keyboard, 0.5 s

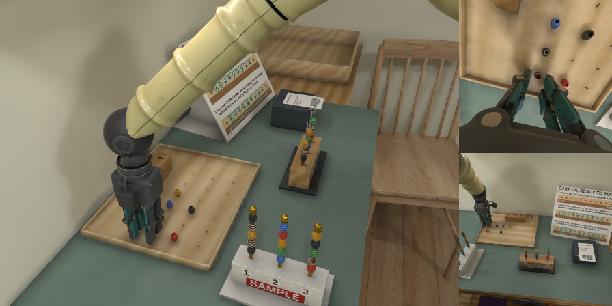R -176 601 600, 0 100 0, 94 0 -33, 26. Base. Camera 1443, 0 57 82, 100 0 0

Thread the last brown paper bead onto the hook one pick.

> f11
